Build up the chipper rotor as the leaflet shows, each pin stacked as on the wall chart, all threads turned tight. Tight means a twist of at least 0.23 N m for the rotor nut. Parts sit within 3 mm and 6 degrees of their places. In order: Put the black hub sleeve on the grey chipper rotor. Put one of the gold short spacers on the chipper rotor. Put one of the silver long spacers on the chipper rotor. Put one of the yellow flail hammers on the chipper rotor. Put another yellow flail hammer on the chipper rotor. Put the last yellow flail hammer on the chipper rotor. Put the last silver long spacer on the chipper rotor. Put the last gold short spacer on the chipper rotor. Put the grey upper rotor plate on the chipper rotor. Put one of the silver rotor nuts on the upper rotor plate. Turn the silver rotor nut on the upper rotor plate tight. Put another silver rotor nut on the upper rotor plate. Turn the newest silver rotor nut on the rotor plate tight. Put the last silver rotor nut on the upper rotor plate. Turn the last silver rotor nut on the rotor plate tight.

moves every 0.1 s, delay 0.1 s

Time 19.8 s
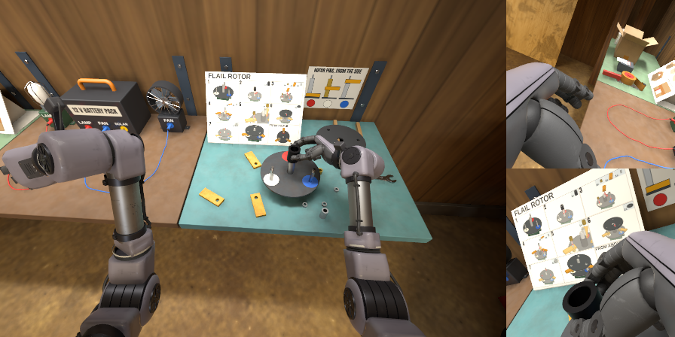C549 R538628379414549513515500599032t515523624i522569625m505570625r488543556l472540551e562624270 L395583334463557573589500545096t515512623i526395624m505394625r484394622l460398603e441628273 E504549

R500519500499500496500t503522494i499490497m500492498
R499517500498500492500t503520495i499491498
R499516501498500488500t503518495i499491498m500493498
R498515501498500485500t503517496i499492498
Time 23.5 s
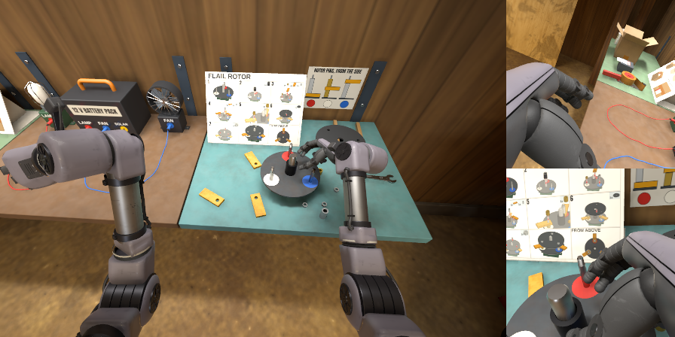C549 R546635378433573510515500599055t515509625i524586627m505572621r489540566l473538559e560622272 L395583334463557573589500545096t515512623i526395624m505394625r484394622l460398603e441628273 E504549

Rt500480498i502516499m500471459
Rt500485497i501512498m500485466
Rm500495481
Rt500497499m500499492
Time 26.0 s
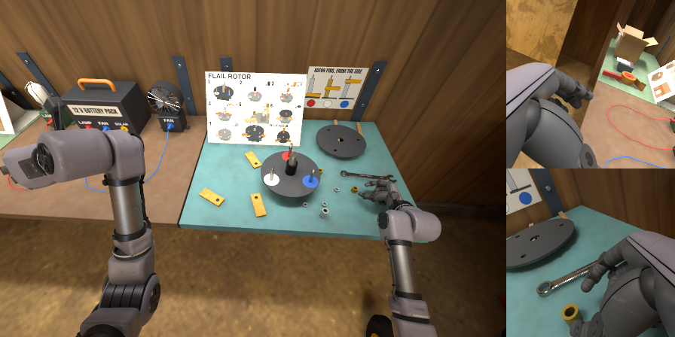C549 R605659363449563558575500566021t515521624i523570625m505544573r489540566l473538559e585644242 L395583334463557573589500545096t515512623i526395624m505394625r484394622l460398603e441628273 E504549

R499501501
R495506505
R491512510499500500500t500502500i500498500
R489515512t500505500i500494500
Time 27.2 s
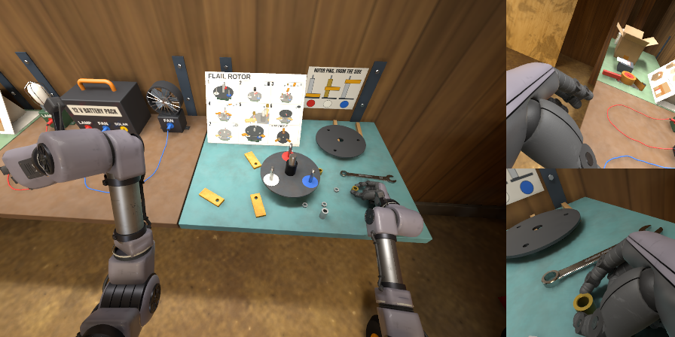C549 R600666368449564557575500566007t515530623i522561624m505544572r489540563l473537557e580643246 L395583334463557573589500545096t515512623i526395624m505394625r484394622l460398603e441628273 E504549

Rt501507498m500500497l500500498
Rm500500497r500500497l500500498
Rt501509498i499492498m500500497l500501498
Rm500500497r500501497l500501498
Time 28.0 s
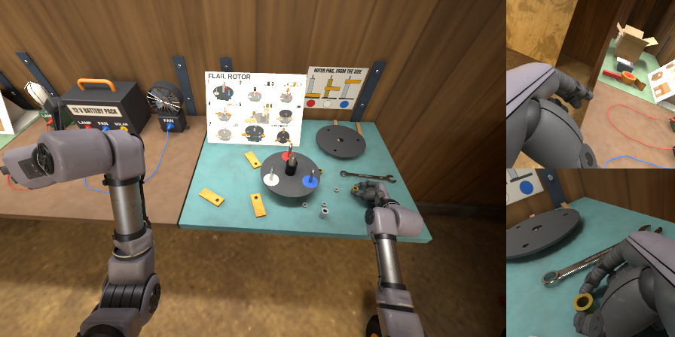C549 R600665368449564558576501565008t515530623i522561625m505544564r488541557l473539552e580644245 L395583334463557573589500545096t515512623i526395624m505394625r484394622l460398603e441628273 E504549

R506467475499511500500
R509463464499517501500t501507499i499493498
R510462458499520502500t501509498i499491497
R510461457499520502500t501511497i499490496
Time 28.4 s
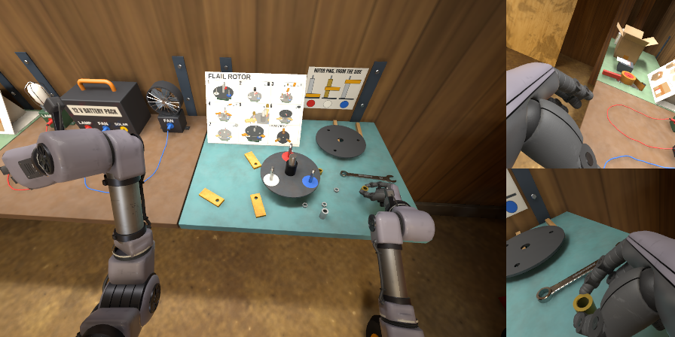C549 R604651356461564566587502549008t515530624i522561625m505545563r488543556l472540551e580649236 L395583334463557573590500545096t515512623i526395624m505394625r484394622l460398603e441628273 E504549

R511460458499520501500t502513497i499489496l500501500
R511460458498520501500t503514496i499488496
R510461458498519502500t504515495i499487495r500500499
R509463460498519502500t504516495i499486495
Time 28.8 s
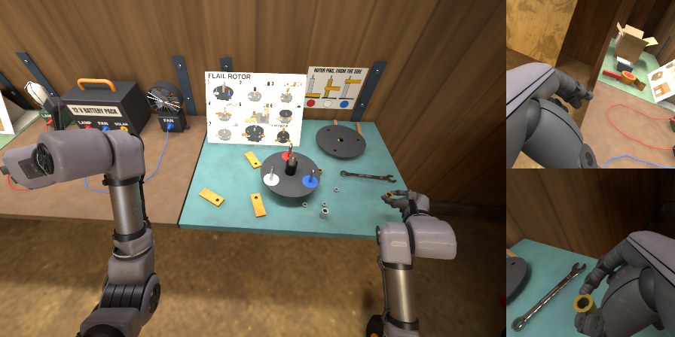C549 R609634338481565574598504522007t514531624i522560625m505545563r488543556l472540551e580651232 L395583334463557573590500545096t515512623i526395624m505394625r484394622l460398603e441628273 E504549

R508470468499516501500i499485495
R506477476499512501500
R503487487499506500500
hold
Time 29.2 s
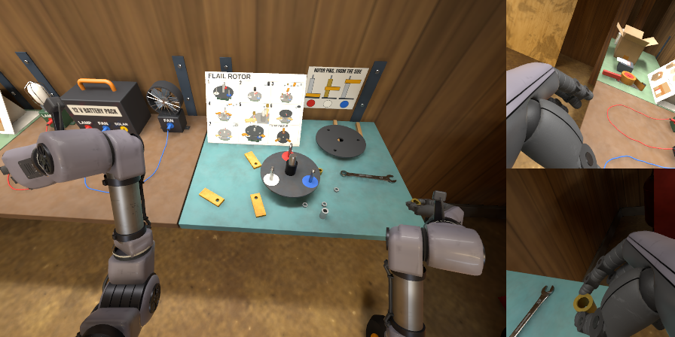C549 R612622325495565576600506501007t514531624i522560625m505545563r488543555l472541551e579650234 L395583334463557573589500545096t515512623i526395624m505394625r484394622l460398603e441628273 E504549

Rt503513496i499488495m500500499
Rt503507498i499493497
Rt503506499i500494498
Rm500500501r500500501 B500499506
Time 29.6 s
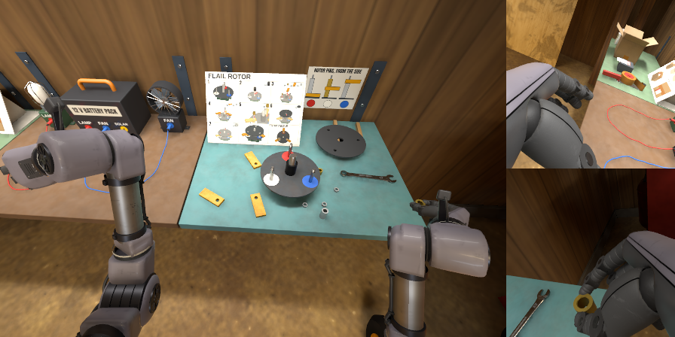C549 R612622325496565576600506501008t515530624i522561625m505545562r488543555l472541551e579650234 L395583334463557573589500545096t515512623i526395624m505394625r484394622l460398603e441628273 E504549

B500496517
B499493530
B499491541
B499489552
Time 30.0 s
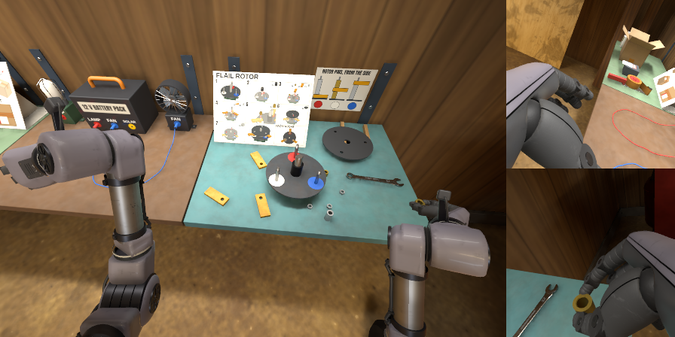C549 R612622325496565576600506501008t516530624i522561625m505545563r488543556l472541551e579650235 L395583334463557573589500545096t515512623i526395624m505394625r484394622l460398603e440628272 E504549

R500500500 B499487560
B499485567
B499483574
B499483576
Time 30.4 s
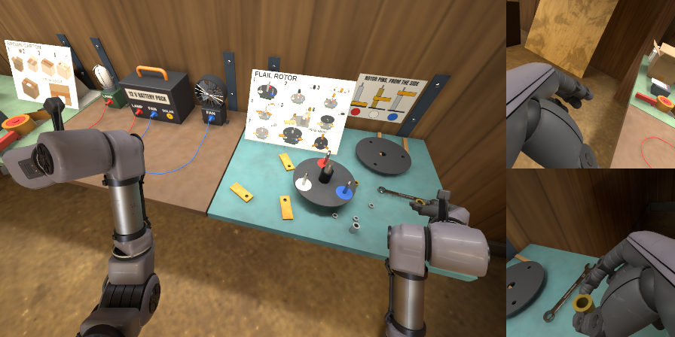C549 R613622325496566575600506501008t516530624i522561625m505545563r488543556l472541551e579650236 L395583334464557574590500544096t515512623i526395624m505394625r484394622l460398603e440628271 E504549

B499483578
B499483578
B499483575
B499485570
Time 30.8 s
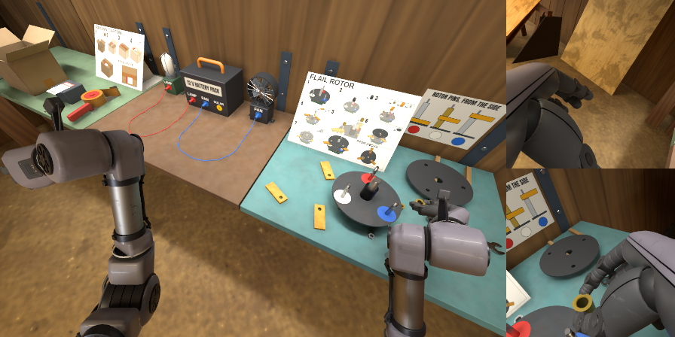C549 R613622325496566575600506501008t516530624i522561625m505545563r488543556l472541551e579650236 L395583334464557574590500544096t515512623i526395624m505394625r484394622l460398603e440628271 E504549

B499486563
B499488555
B499490545
Rt500507498l500499500 B499492536
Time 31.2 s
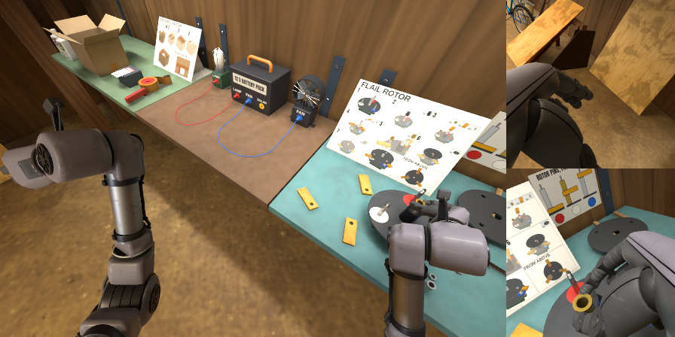C549 R613622325496566575600506501008t516530624i522561625m505545563r488543556l472541551e579650235 L395583334464557574590500544096t515512623i526395624m505394625r484394622l460398603e440628272 E504549

B500495524
B500498511
hold
hold
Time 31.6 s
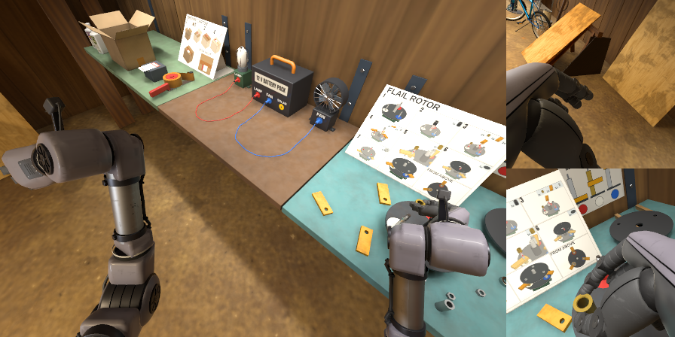C549 R613622325496565575600506501008t514530624i522561625m505545563r488543556l472540551e579650234 L395583334464557573590500545096t515512623i526395624m505394625r484394622l460398603e441628273 E504549

hold
hold
hold
E495500
E477498
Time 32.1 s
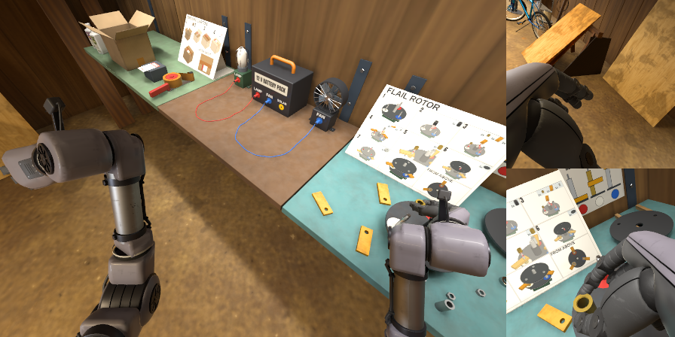C549 R613622325495565576600506501008t514530624i522561625m505545563r488543556l472540551e579650234 L395583334463557573589500545096t515512623i526395624m505394625r484394622l460398603e441628273 E504549

E447496
E413494
E383492
Rt503507498 E363491
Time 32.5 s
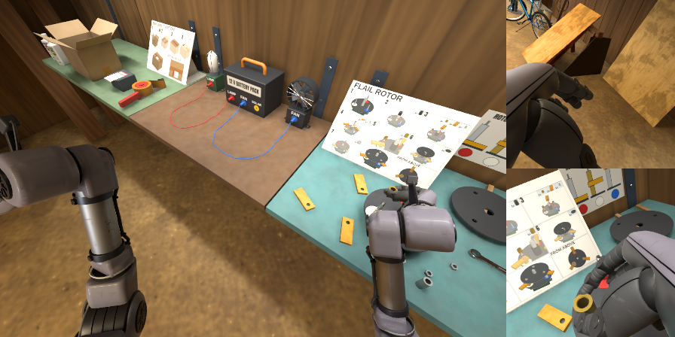C548 R588622348478565572597506524008t514530624i522561625m505545563r488543556l472540551e577650252 L374584305447557563576500565096t515512623i526395624m505394625r484394622l460398603e433628257 E490548

E356491
E363491
E382492
E412494
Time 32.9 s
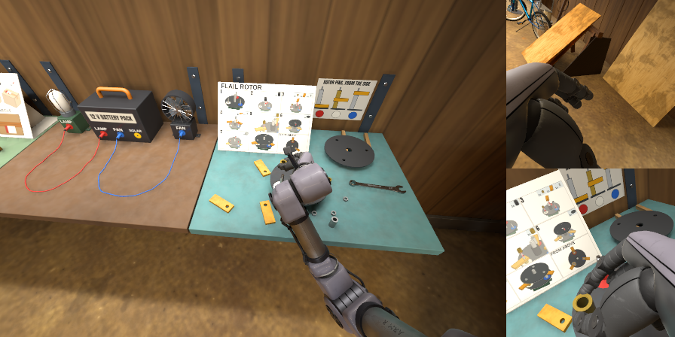C546 R509623375441565548567506574008t516530624i522561625m505545563r488543556l472540551e554651289 L355584220421557522527500596096t515512623i526395624m505394625r484394622l460398603e432629213 E456546

E447496
hold
hold
hold
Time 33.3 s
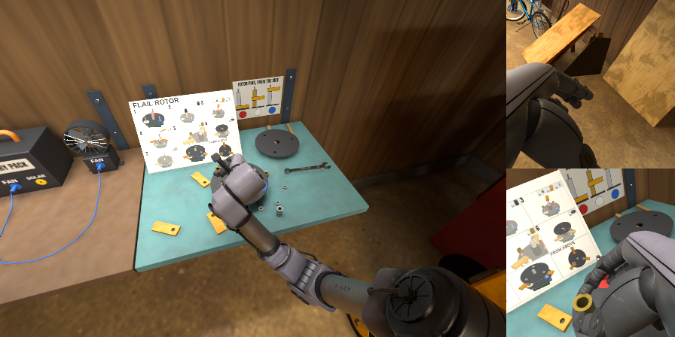C545 R475623372432565532547506588008t516530624i522561625m505545563r488543556l472540551e539651299 L363585185418557503504500600096t515512623i526395624m505394625r484394622l460398603e438629197 E442545

hold
Rt500507498
hold
R501501500
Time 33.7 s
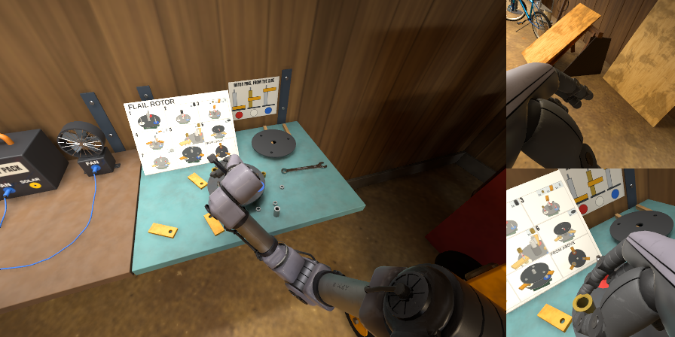C545 R474623372431565532547506588008t515530624i522561625m505545563r488543556l472540551e538651299 L363585184418557502503500600096t515512623i526395624m505394625r484394622l460398603e438629196 E442545

R502508501
R503514502
R503517502499501500500t502506499
R502516501
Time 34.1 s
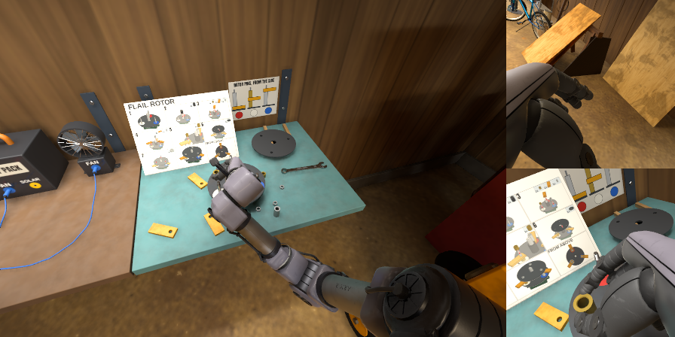C545 R475628372432566532547506588008t514530624i522561625m505545563r488543556l472540551e542653298 L363585184418557503503500600096t515512623i526395624m505394625r484394622l460398603e438629196 E442545

R500509500500500500500
hold
hold
hold
R500501500
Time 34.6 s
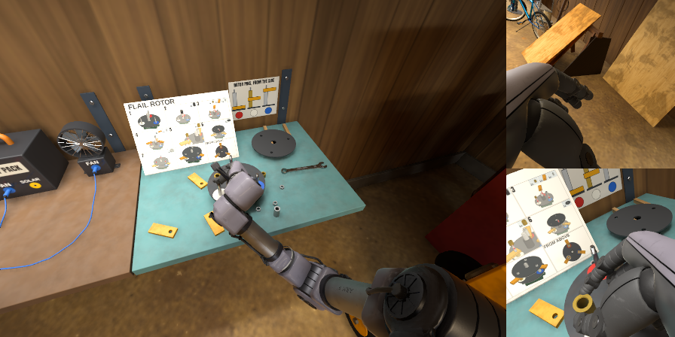C545 R475631372432566532547506588008t515530624i522561625m505545563r488543556l472540551e544653297 L363585184418557502503500600096t515512623i526395624m505394625r484394622l460398603e438629196 E442545

R500504499
R500506499499500501500
R500506499
R500506500
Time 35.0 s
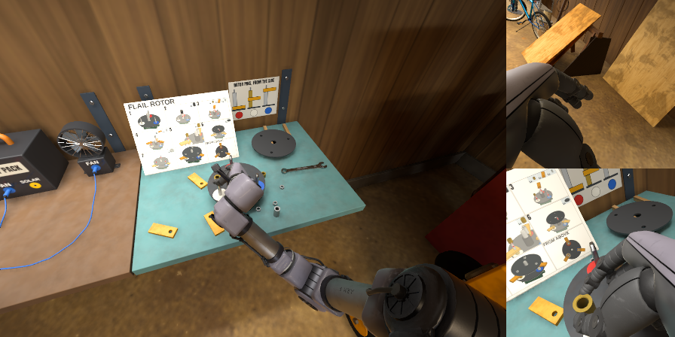C545 R475633372431565531547507588008t515530624i522561625m505545563r488543556l472540551e545654296 L363585184418557502503500600096t515512623i526395624m505394625r484394622l460398603e438629196 E442545

R500506500
R500505500
R500505500
R500505500
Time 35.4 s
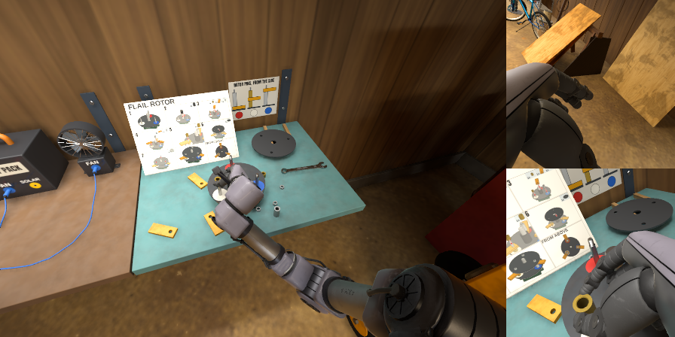C545 R475635372431565531547508588008t515530624i522561625m505545563r488543556l472540551e546655295 L363585184418557502503500600096t515512623i526395624m505394625r484394622l460398603e438629196 E442545

R500505500
R500505500
R500505500
R500505500
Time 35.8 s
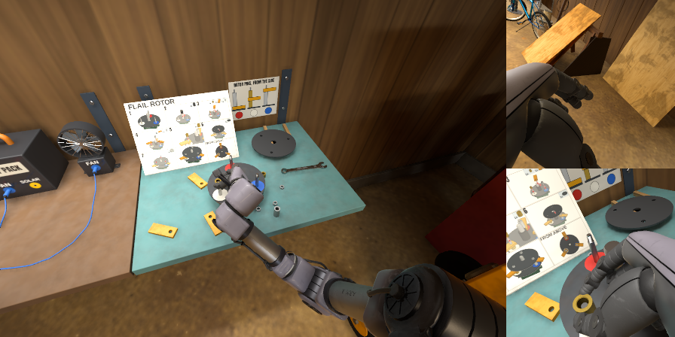C545 R475637372431565531547508588008t515530624i522561625m505545563r488543556l472540551e547655294 L363585184418557502503500600096t515512623i526395624m505394625r484394622l460398603e438629196 E442545

R500504500
hold
hold
R500506500499500498500
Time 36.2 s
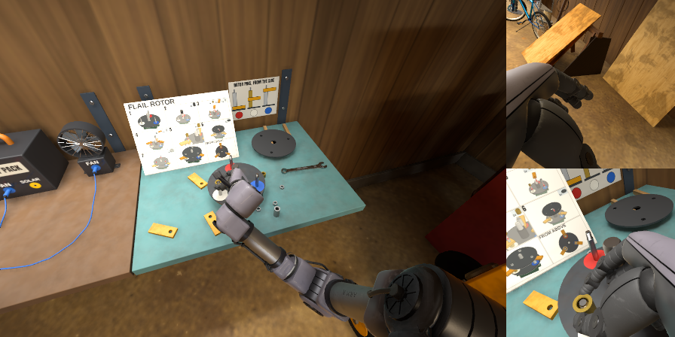C545 R475638372431565531547508588008t515530624i522560625m505545563r488543556l472540551e547655294 L363585184418557502503500600096t515512623i526395624m505394625r484394622l460398603e438629196 E442545

R500513500498500497500
R500517500498500496500t502507499i499495499m500500501r500500501l500500501
R500517500498500496500t502506499
R499516501498499496500i500496499r500499501
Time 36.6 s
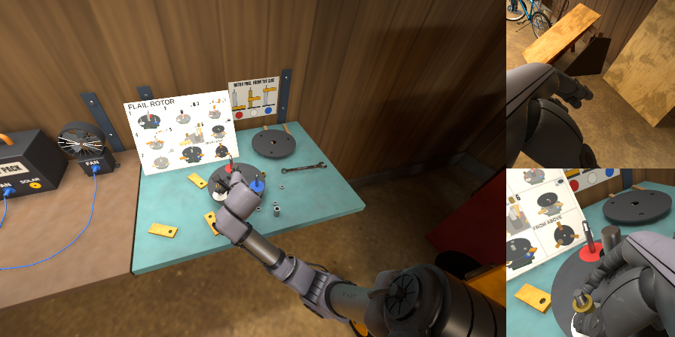C545 R475645372435570529547507588008t515530624i522561625m505545564r488543557l472540552e547656293 L363585184418557502503500600096t515512623i526395624m505394625r484394622l460398603e438629196 E442545

R499515501498499496500m500499501
R499511500l500500501
R499508500499500499500r500500501
R500505500m500500501
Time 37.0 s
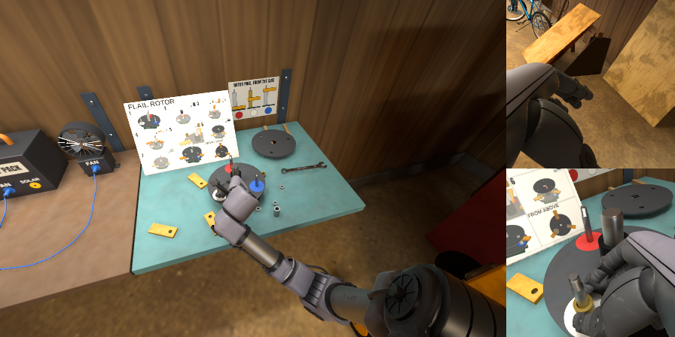C545 R475650372437573527547508588008t515530624i522561625m505544565r488542558l472540553e547656292 L363585184418557502503500600096t515512623i526395624m505394625r484394622l460398603e438629196 E442545

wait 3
Rt501503499i500498499
Rt499500500i500499500
Rt500499500i500501500
hold
Rt500499500i500501500
Rt500499500i500501500
Rt500495500i500505500
Rt500494500i501507500m500499504r500499504l500499503
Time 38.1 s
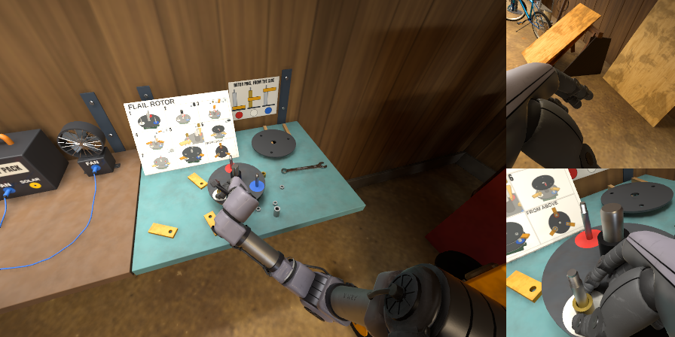C545 R475650372437573527547508588011t515528624i522563625m505544566r488542558l472540553e548656291 L363585184418557502503500600096t515512623i526395624m505394625r484394622l460398603e438629196 E442545

Rt500496500m500500506r500499505l500499504
Rm500500506r500499505l500498505
Rm500500504r500499504
Rl500499502
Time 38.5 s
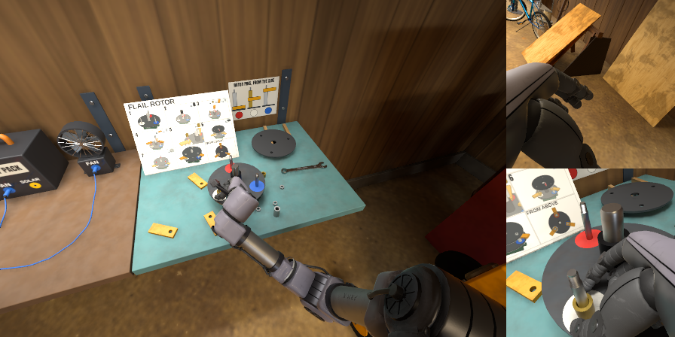C545 R475650372437573527547508588019t515523624i522569625m505544572r489541564l473538558e548656291 L363585184418557502503500600096t515512623i526395624m505394625r484394622l460398603e438629196 E442545

R504495499m500500501l500500501
R511485496m500500501
R514473495500499500500
R511461496500498501500
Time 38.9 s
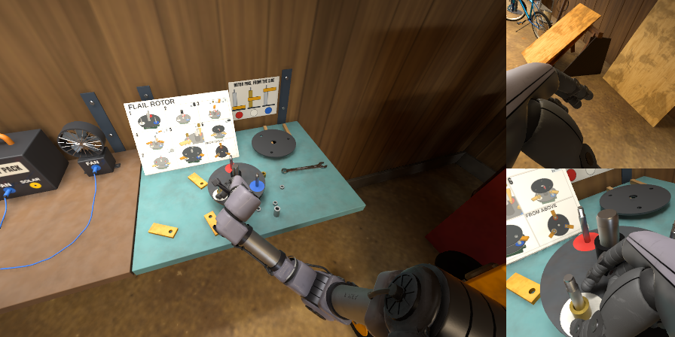C545 R478646371437573527547508588019t515523625i523570625m505543574r489540566l473538559e550656294 L363585184418557503503500600096t515512623i526395624m505394625r484394622l460398603e438629196 E442545

R505451503501495502500
R500448514501492503500
R497453529501489504500
R494462543501488505500
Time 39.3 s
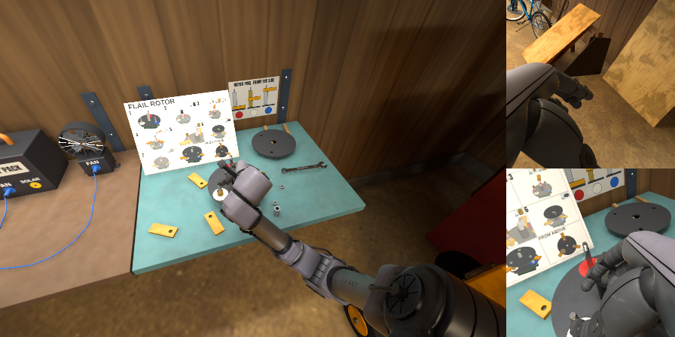C545 R480626374432570522539508592019t515523625i523570625m505543574r489540566l473538559e554647312 L363585184418557503503500600096t515512623i526395624m505394625r484394622l460398603e438629196 E442545

R493469551501487505500
R492472552501487506500
R491473552501487506500
R492473553502488506500
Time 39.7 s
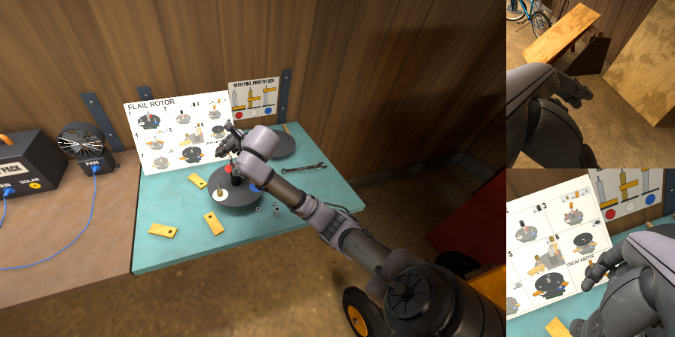C545 R476612394424565509520509598019t515523625i523570625m505543574r489540566l473538559e563628332 L363585184418557503503500600096t515512623i526395624m505394625r484394622l460398603e438629196 E442545

R493476548502489506500
R494481538501492505500
R496489524501495503500
R498496511501498502500
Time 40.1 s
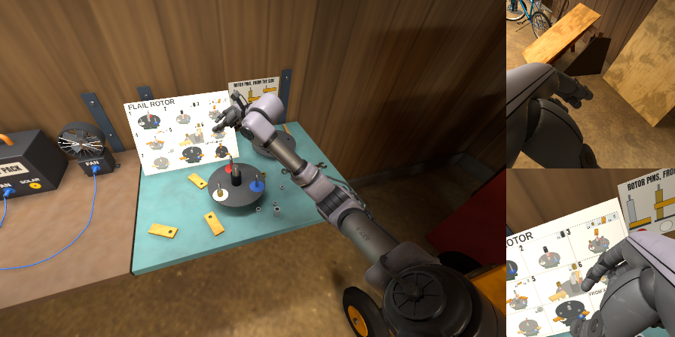C545 R473603412420559498504509600019t515523625i523570625m505543574r489540566l473538559e558619338 L363585184418557502503500600096t515512623i526395624m505394625r484394622l460398603e438629196 E442545

hold
hold
hold
Rt500499500i500502501m500500501
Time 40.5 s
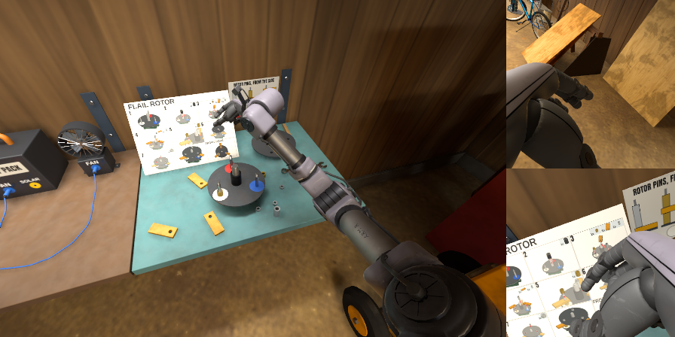C545 R473602413419559498503508600019t515523625i523570625m505543574r489540566l473538559e558619338 L363585184418557502503500600096t515512623i526395624m505394625r484394622l460398603e438629196 E442545

Rt500492501i501511502m500501511
Rt500480502i502523502m500510532
Rt500472499i503526499m500539546
Rt500475497i502523497m500559536
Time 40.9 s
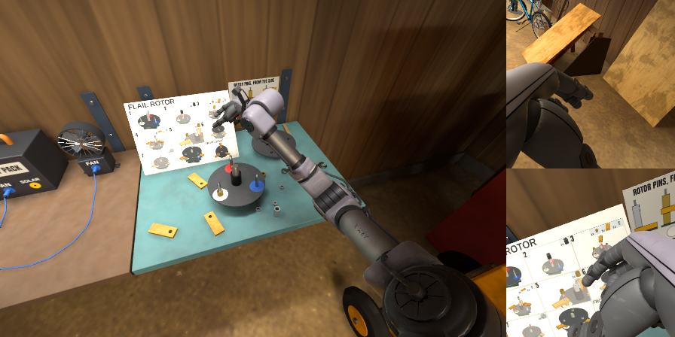C545 R473602413419559498504508600045t515508626i524588628m505548599r489540566l473538559e558619338 L363585184418557502503500600096t515512623i526395624m505394625r484394622l460398603e438629196 E442545

Rt500484497m500543516
Rm500524501
Rm500510499
Ri500501500m500507500
